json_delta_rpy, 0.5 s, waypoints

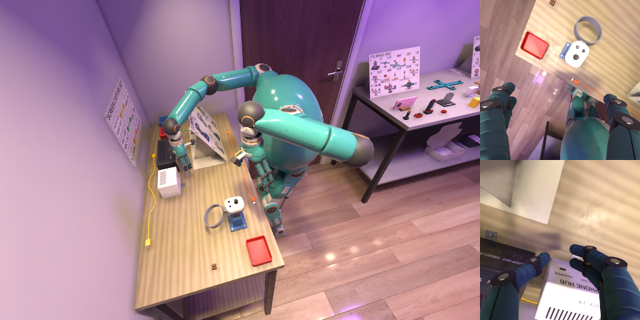R 516 121 87, -2 0 -100, -44 90 1, 28, tips 0 -23 145, 12 22 146, -12 22 147. L 225 440 294, 0 0 -100, 53 -85 0, 126, tips 0 75 145, 12 -74 147, -12 -74 147. Base. Camera 309 925 837, -7 -72 -69, -99 15 -7

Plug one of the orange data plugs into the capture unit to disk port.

{"right": {"position": {"x": -97.5, "y": 53.4, "z": -5.7}, "rotation": {"roll": 0.5, "pitch": -0.5, "yaw": 24.3}, "thumb": {"thumb_x": 0.0, "thumb_y": -0.1, "thumb_z": 0.0}, "index": {"index_x": 0.0, "index_y": 0.1, "index_z": -0.1}, "middle": {"middle_x": 0.0, "middle_y": 0.1, "middle_z": -0.1}}, "left": {"position": {"x": 0.0, "y": 0.0, "z": 0.8}, "rotation": {"roll": 0.0, "pitch": -0.1, "yaw": 0.0}}, "base": {"forward": 0.1, "left": 0.0, "turn_left": 0.0}}
